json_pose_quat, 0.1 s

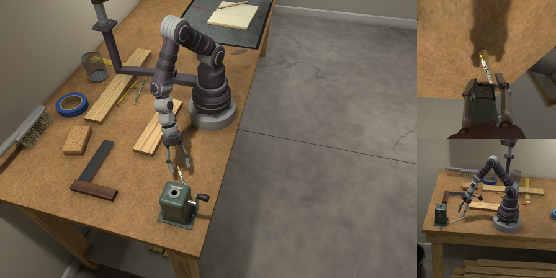R 282 -21 956, 34 25 -91, -61 80 0, 36. Camera 714 209 1646, -61 -19 -77, -28 96 -2
{"arm": {"position": [0.282, -0.021, 0.956], "rotation": [0.207, -0.313, 0.924, 0.068], "gripper": 0.036}}

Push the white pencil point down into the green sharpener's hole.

{"arm": {"position": [0.283, -0.022, 0.928], "gripper": 0.026}}
